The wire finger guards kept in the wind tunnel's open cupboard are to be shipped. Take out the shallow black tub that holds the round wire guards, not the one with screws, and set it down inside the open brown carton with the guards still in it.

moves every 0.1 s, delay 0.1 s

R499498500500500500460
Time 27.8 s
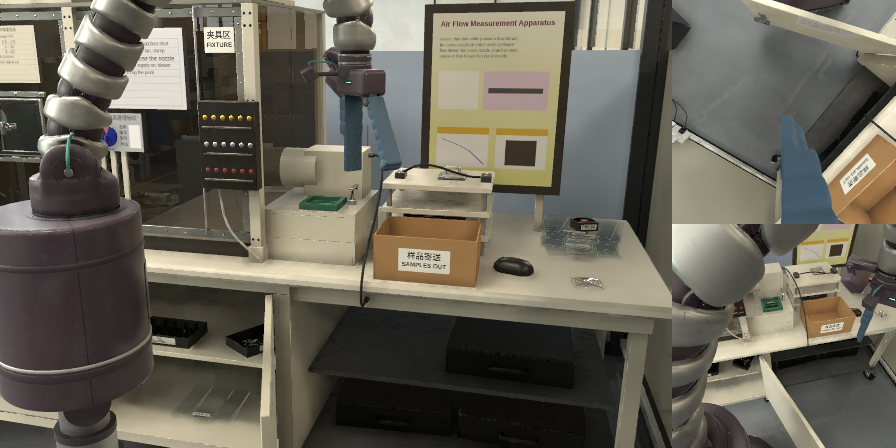C515 R507560565499600501450499586116e454457555

R496503504500498500460
R491510510501496499460
R485519518501493498460
R480526524502490497472
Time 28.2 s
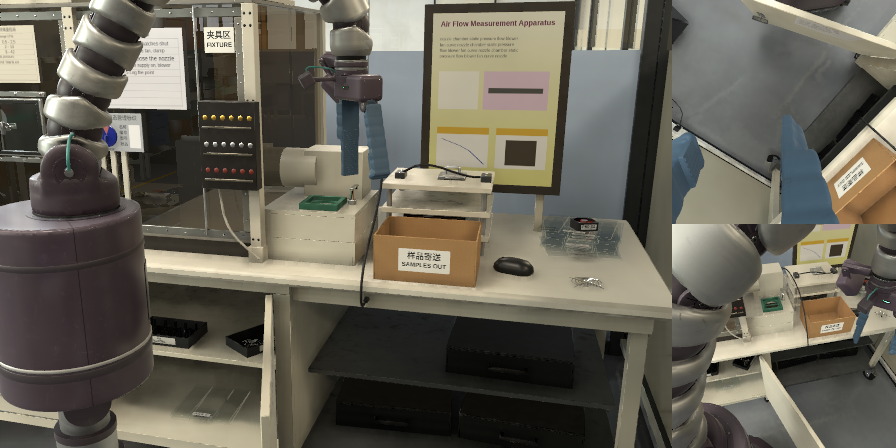C515 R505563568500600501446499584075e454457556

R476531529503488497500
R474533530503487498500
R474534531504487498500
R475535532505487497500
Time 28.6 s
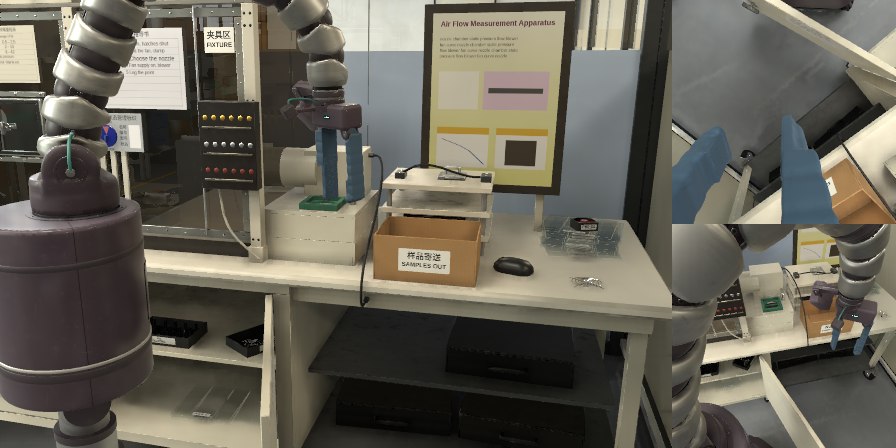C515 R495579580503600504431499573057e450461560

R473535531505487497500
R472535530505488498500
R472535530506488498500
R470535530507488498500
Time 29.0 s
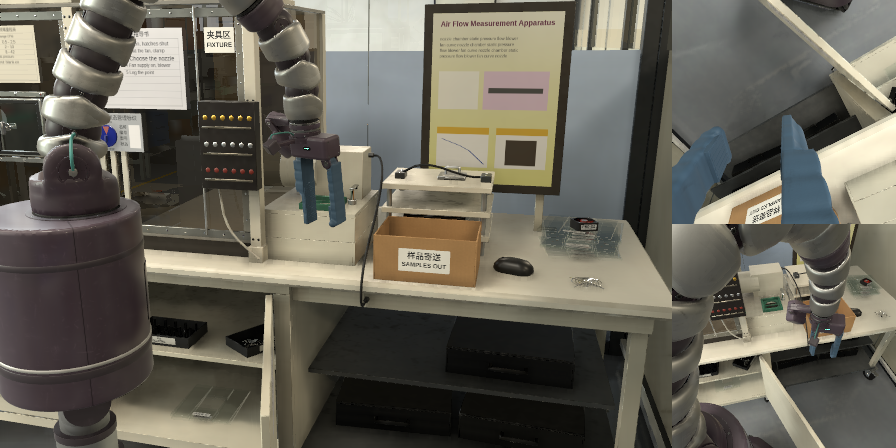C515 R483595594505599510419498558057e449468566

R469534529507488499500
R468533528507489500500
R467533528507489500500
R466533528508489500500
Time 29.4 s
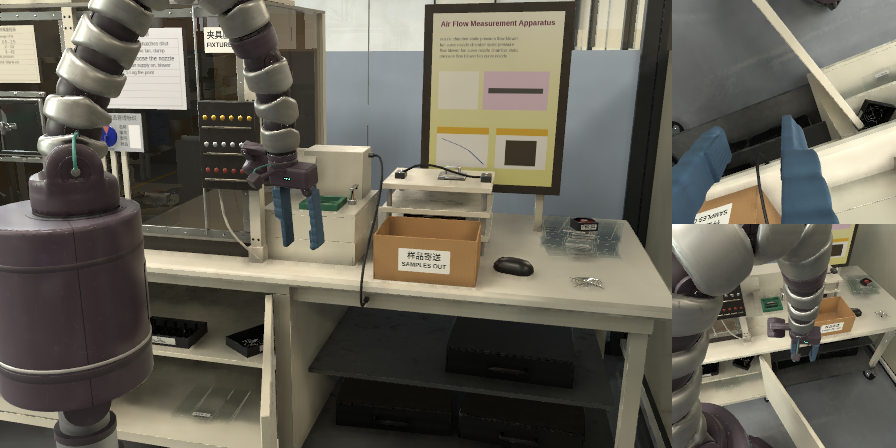C515 R470611606504598518410495543057e451478572

R466533527508490501500
R464533527508491501500
R466532527509491500500
R465533526509491501500
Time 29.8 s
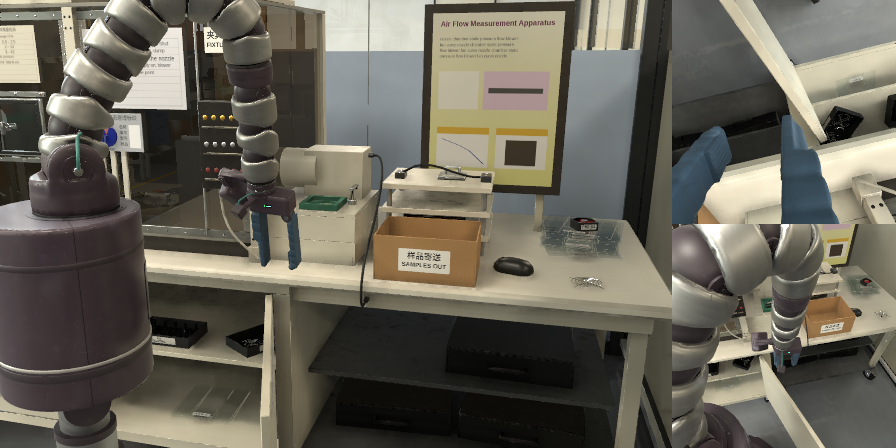C515 R455626618500596528404492528057e454491579

R465533525509492501500
R464534526509493501500e510548511
R466534527510494500500
R470535527511494499500
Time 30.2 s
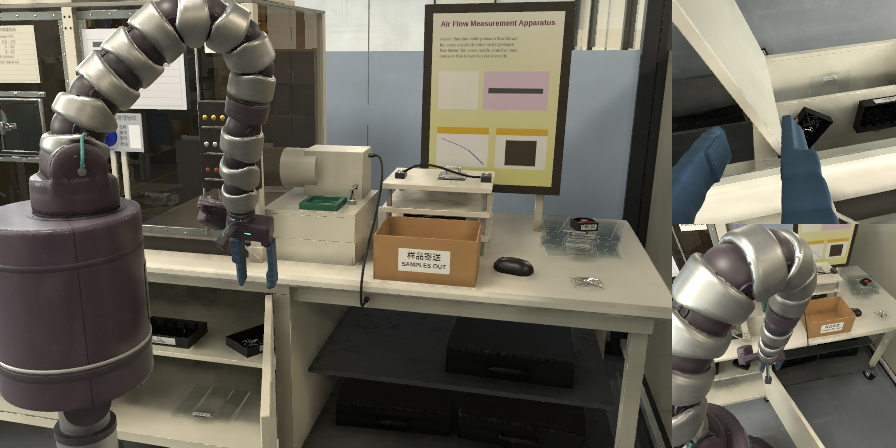C515 R439642629495593538402488515057e457510586

R471535527512495499500e506559513
R471535528513496498500
R474535529513497497500
R477537531514497497500
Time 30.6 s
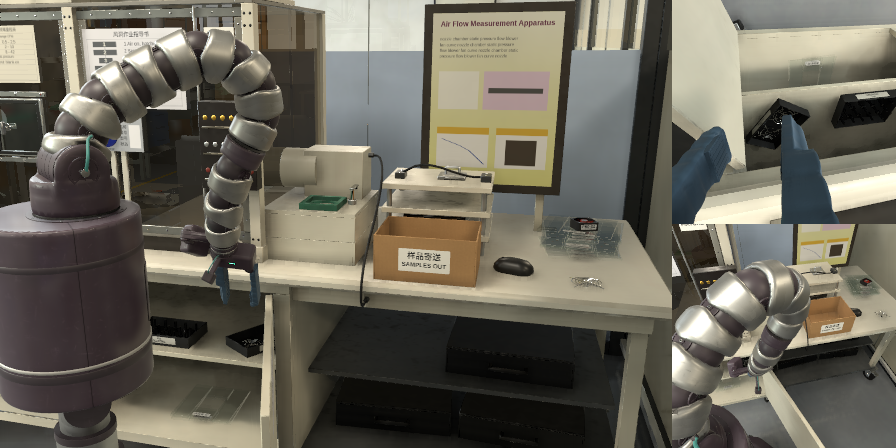C515 R427658641493586551401488506057e458535593

R483537534515497496500
R488536536515498495500
R494532536515499494500
R499527534514499494500
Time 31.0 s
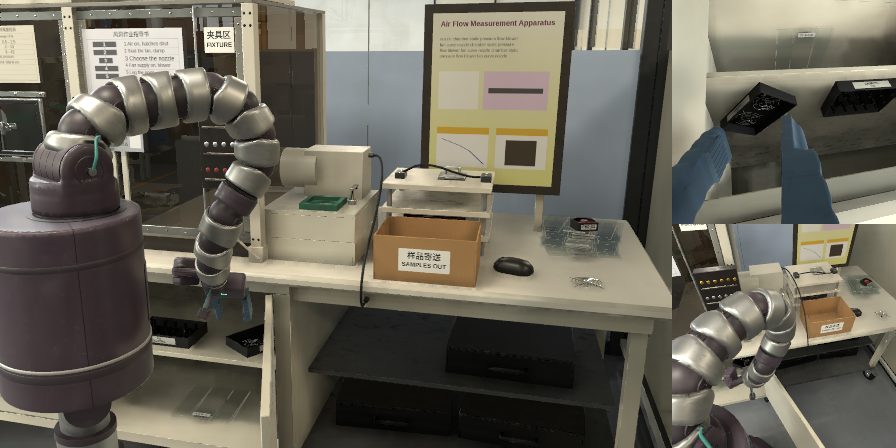C515 R421675657494574567400493499057e454562602

R504519528511499494500
R503511519507500496500
R503505510504501497500
R502500503
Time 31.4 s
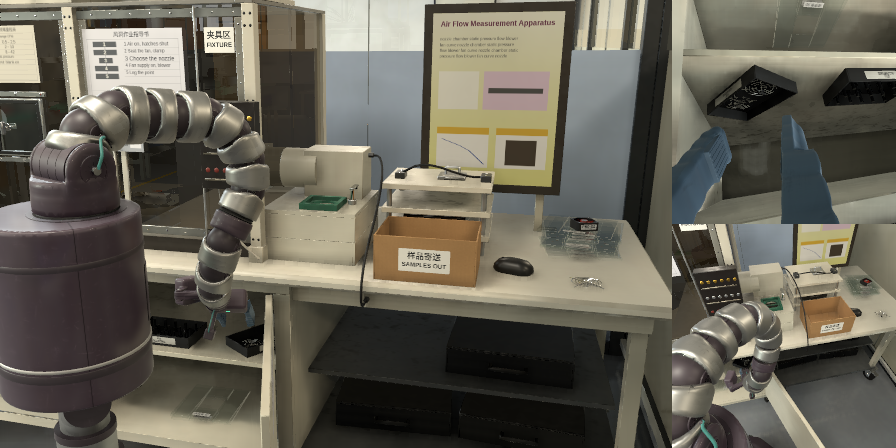C515 R421684667496564576400498496057e447578612

hold
R500499500500500500500
R500499499
hold
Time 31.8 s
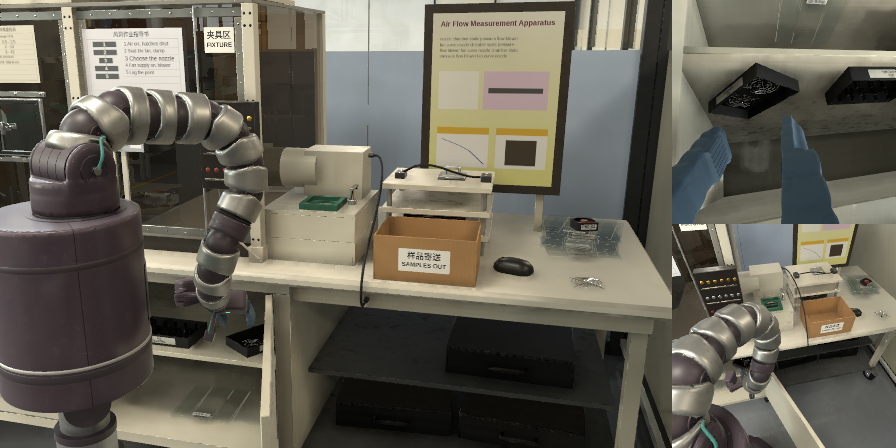C515 R422684668497564577400499496057e446579613

R500500499
R500507500e498508500
R500515500e498515500
R501521499e498522501
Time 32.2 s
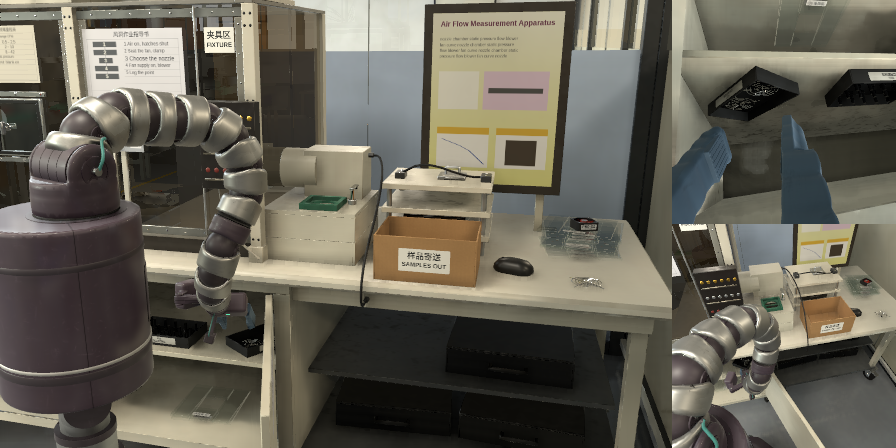C515 R422687668497564577400499496057e446581613

R500519499e499521502
R499516499e499518501
R499515499e500516500
R500517500e500518501
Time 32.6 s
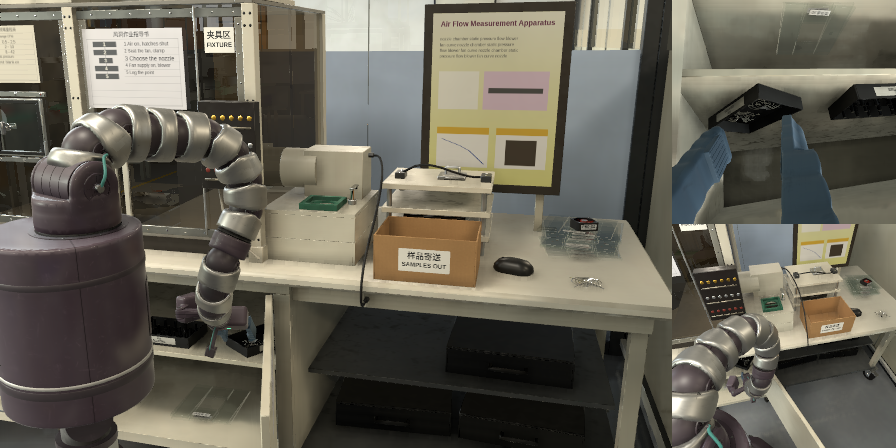C515 R422696668497564577400499496057e445590613

R500518500e500519500
R500518499e500520500
R500515499e500517500
R500514499e500516500
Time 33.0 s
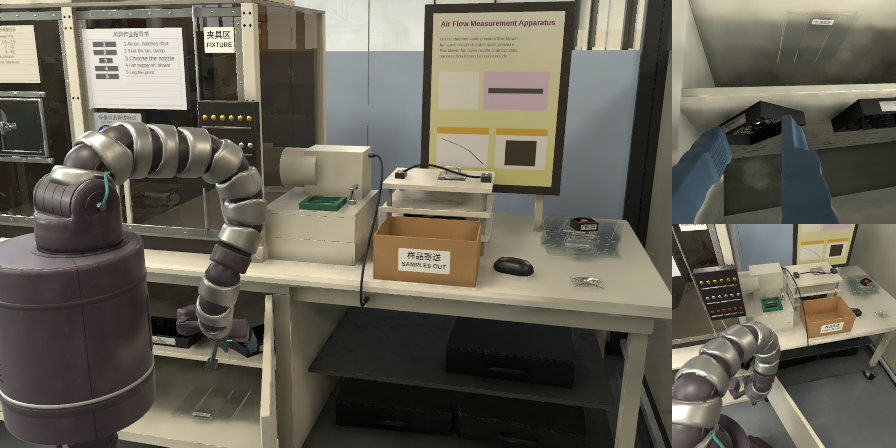C515 R422705668497564577400499497057e445600613

R499510499e501512499
Re503506499
R500499500
hold
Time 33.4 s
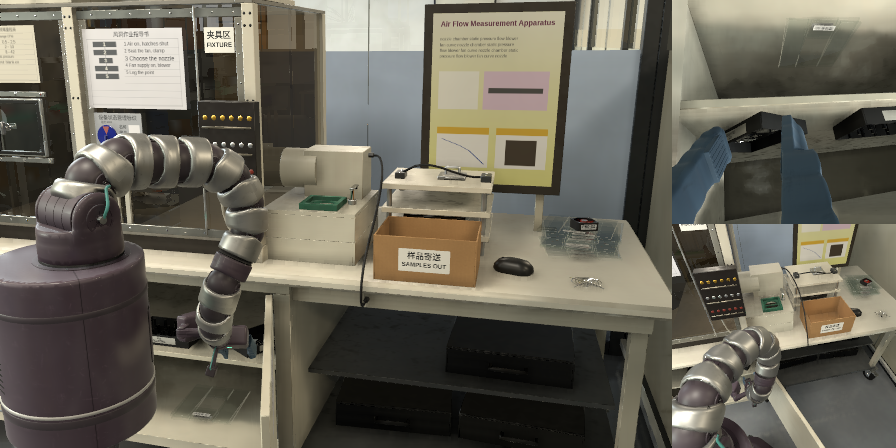C515 R422708668497564577400500497057e446603613

hold
hold
R499499509500499500500
R497499520500497500500
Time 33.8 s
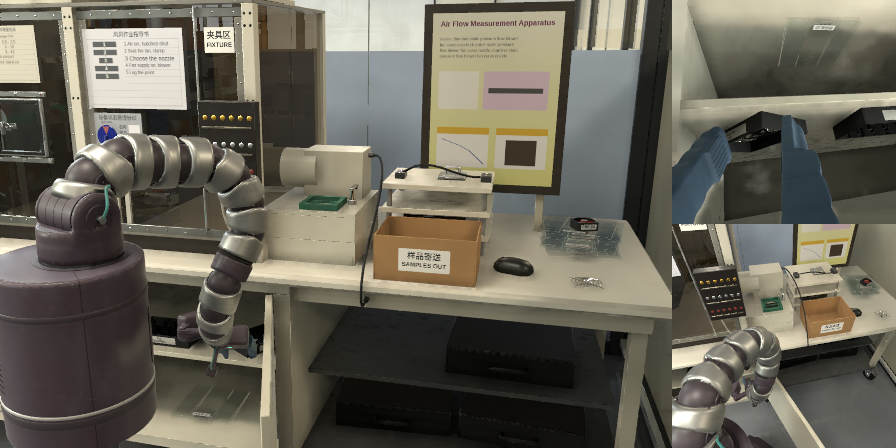C515 R422708668497564577400499496057e446603613

R495500530500494499500
R494500537501492499500
R493501538500491499500
R493502534500491499500
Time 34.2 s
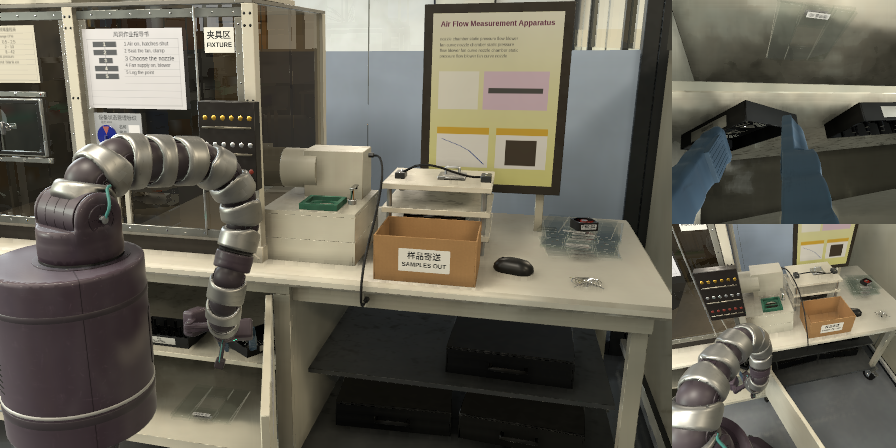C515 R420709683489563577401500486057e442602624

R493502526500493500500
R495501516499495500500
R497500506
hold
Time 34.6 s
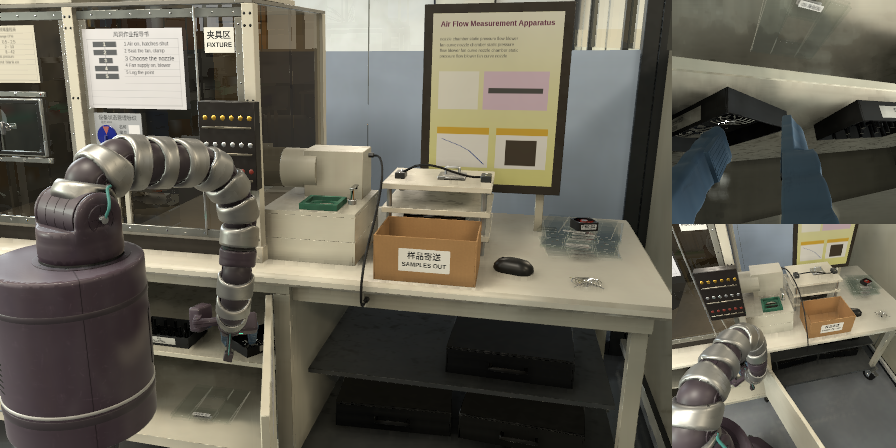C515 R417711693481563575403499475057e439602632

hold
hold
hold
R500497499
hold
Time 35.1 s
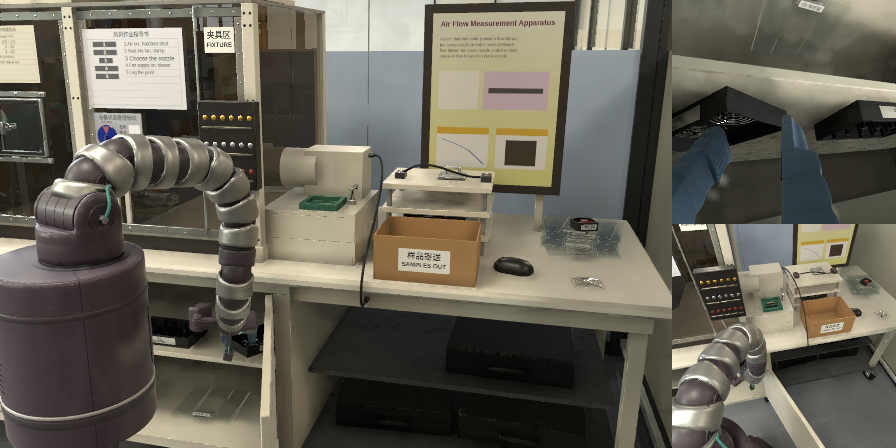C515 R417711693481564575403500476057e439602633

hold
hold
R498501504500497499500
R496504509499493499500
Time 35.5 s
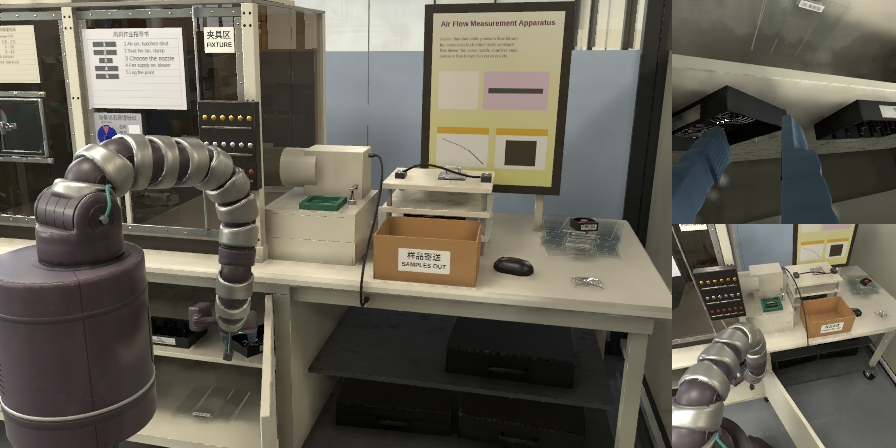C515 R417710693481564575403500475057e439601633

R494508512498491499500
R494512511497491499500
R494512511497493499500
R494512508497494498500
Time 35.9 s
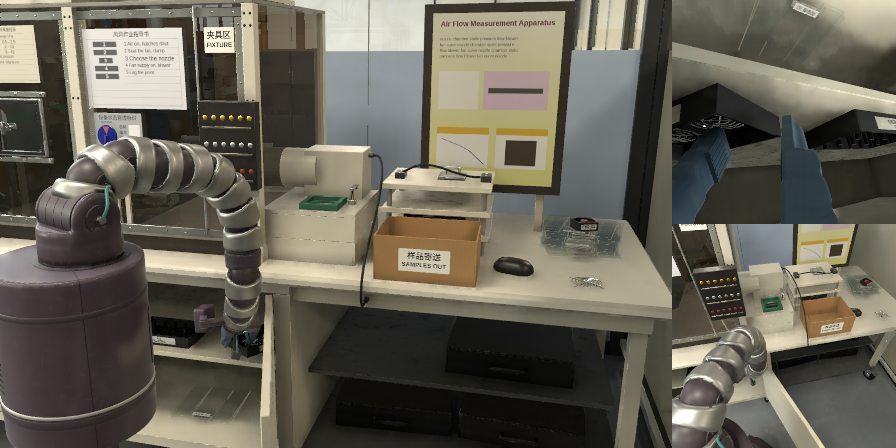C515 R414715699471566570407500462057e439604636

R495509507498496498500
R494508504498497499500
R498505501
R499501499500500499500
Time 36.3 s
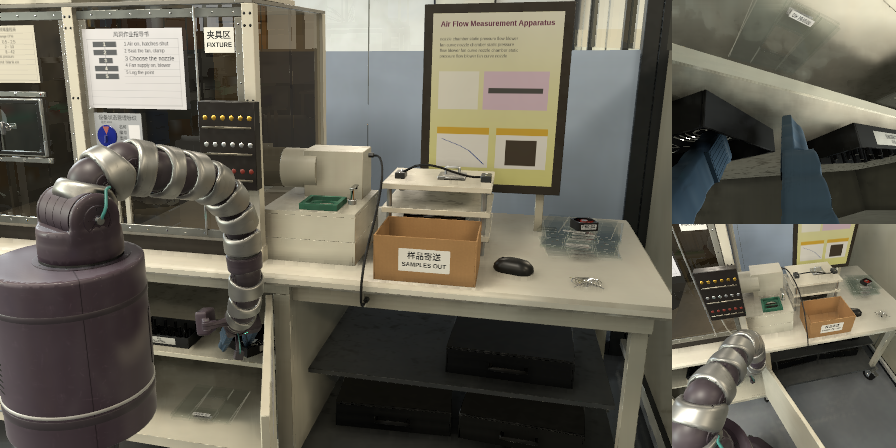C515 R412720703468568566410500456057e438608638

hold
hold
R500499499
hold
R500499499500500500483
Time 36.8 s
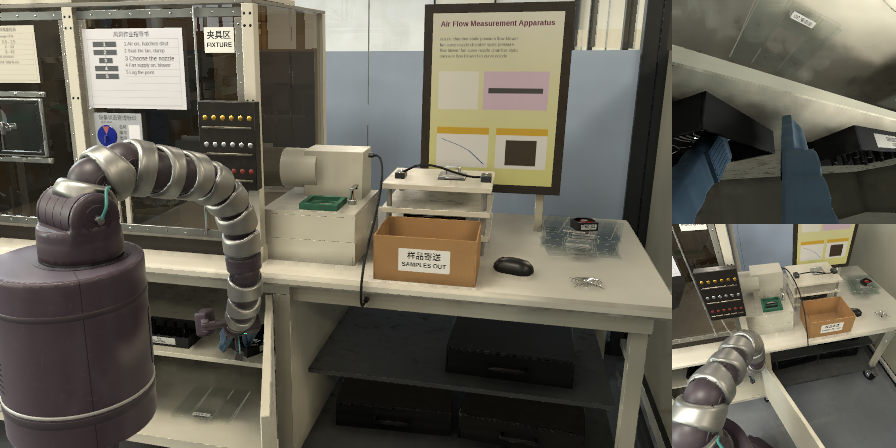C515 R412720703468568566410501456057e438608638

hold
hold
hold
R499499499500500501480
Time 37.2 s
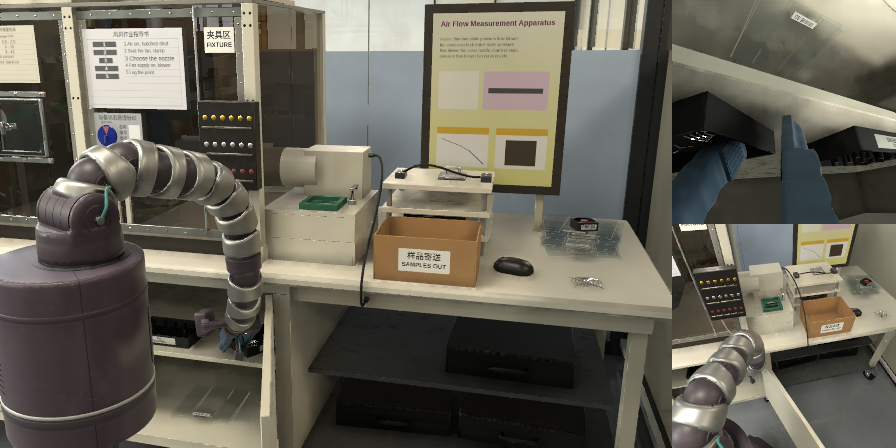C515 R412720703469568566410501456041e438608638

R499501499
R499502499500500500469
hold
hold
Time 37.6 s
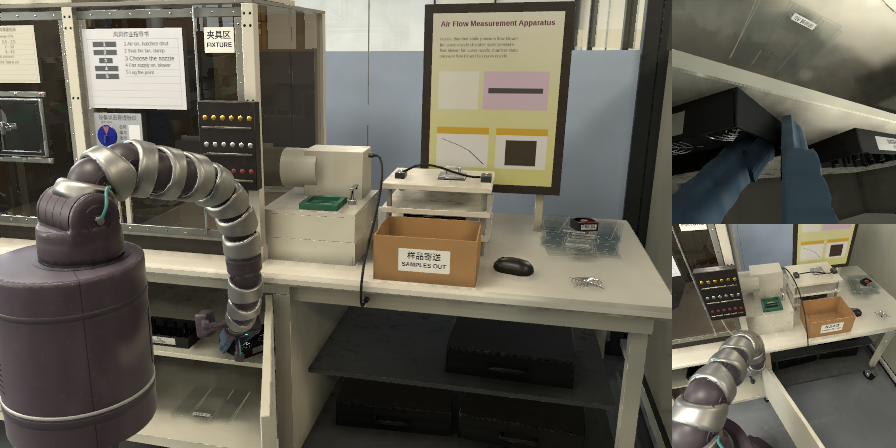C515 R412721702468568566410501456007e438609638

hold
hold
R499499500500500500500
hold
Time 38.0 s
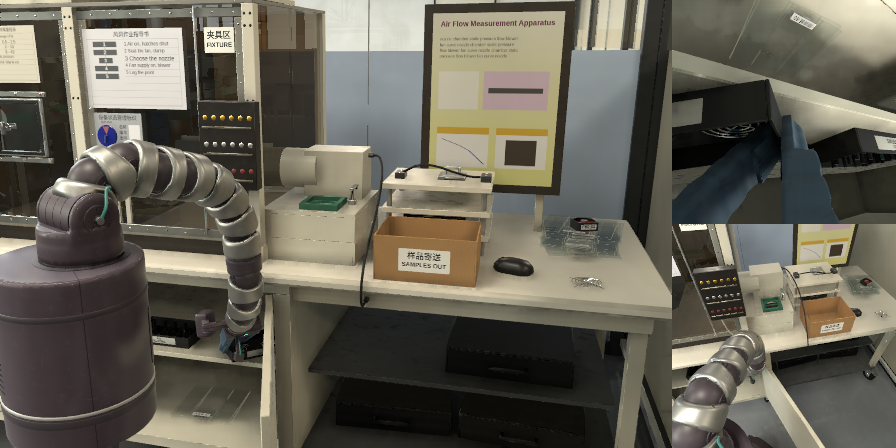C515 R412721702468568566410500456002e438609638

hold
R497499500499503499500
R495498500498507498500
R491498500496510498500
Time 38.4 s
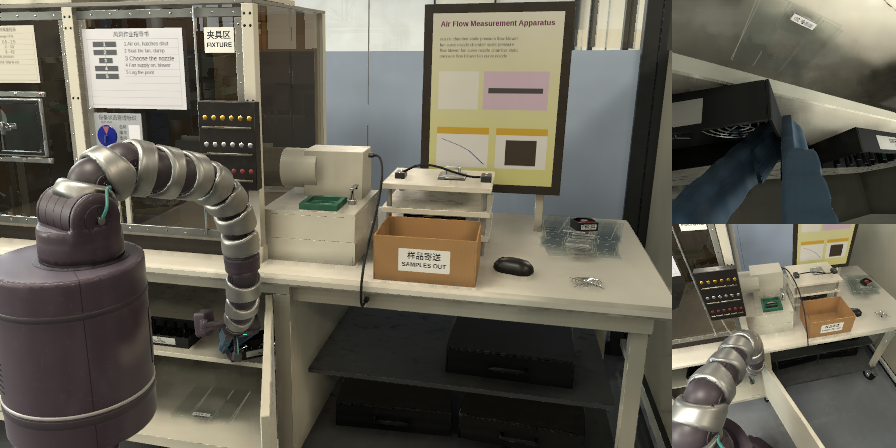C515 R412721702471569566409500460002e437609639

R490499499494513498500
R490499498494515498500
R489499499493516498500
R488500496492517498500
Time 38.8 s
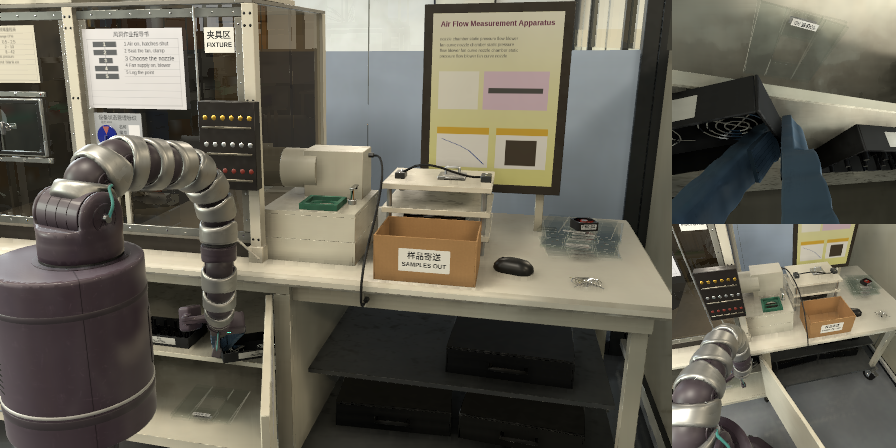C515 R408721702486575565402500479007e423603646

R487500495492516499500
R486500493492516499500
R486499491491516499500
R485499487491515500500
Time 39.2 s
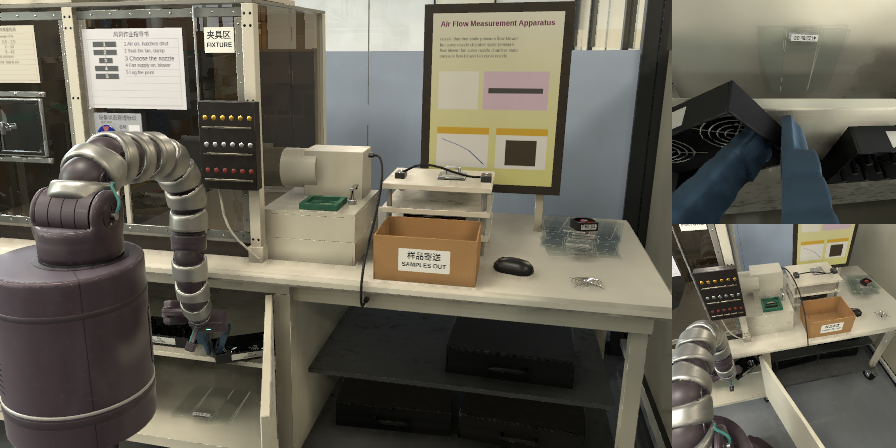C515 R401722698504583555400500507017e398596655

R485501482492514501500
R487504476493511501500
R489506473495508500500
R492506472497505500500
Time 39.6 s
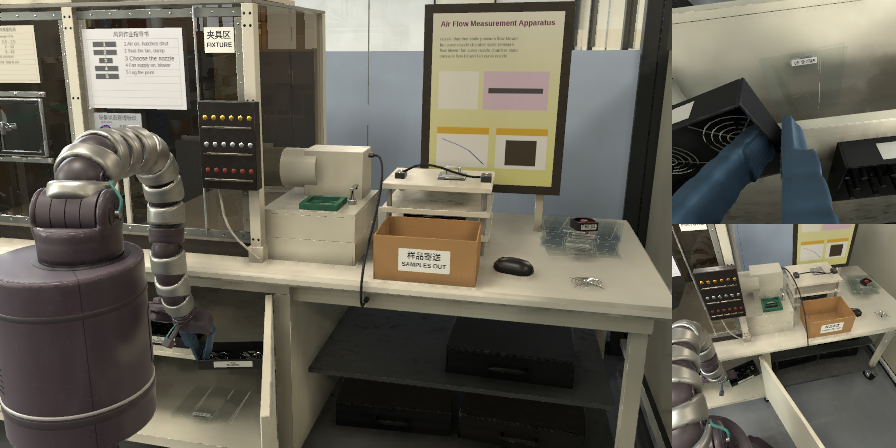C515 R396723691510588547402500522004e388594656

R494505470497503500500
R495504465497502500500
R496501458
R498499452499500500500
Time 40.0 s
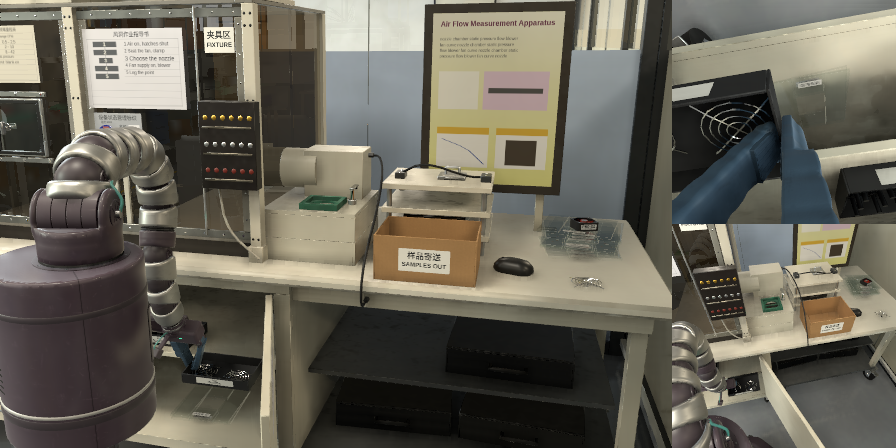C515 R394725676512589544403501526002e384596653

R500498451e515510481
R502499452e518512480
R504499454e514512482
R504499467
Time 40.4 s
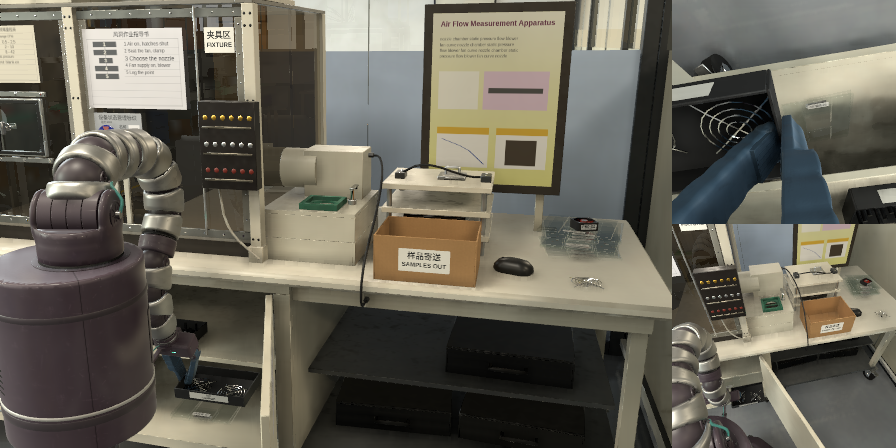C515 R394725655512589543403501525002e390600645

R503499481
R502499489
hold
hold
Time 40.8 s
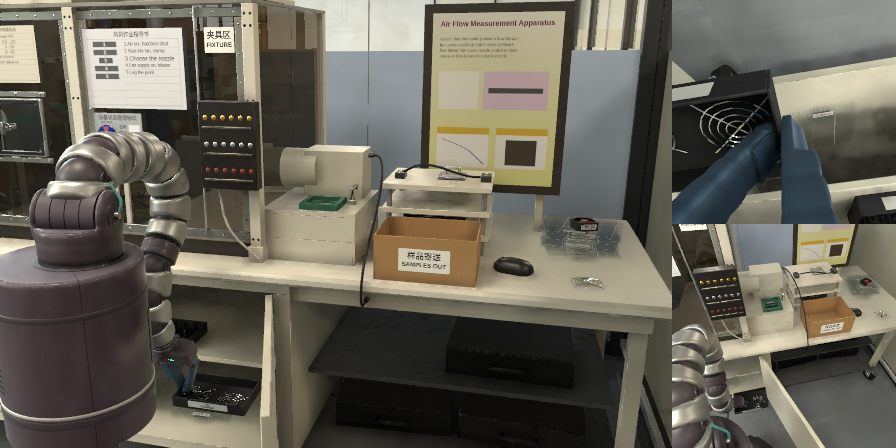C515 R395725648511589543403500525002e394603641

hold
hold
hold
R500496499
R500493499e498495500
